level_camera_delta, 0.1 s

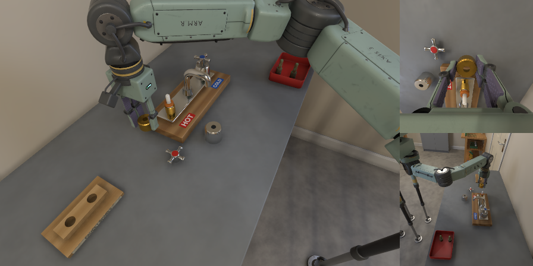R -152 386 368, 0 100 0, -89 0 45, 39. Base. Camera 1243, -3 77 64, 100 3 0

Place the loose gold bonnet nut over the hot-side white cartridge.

R511479520500456500491 B500500500
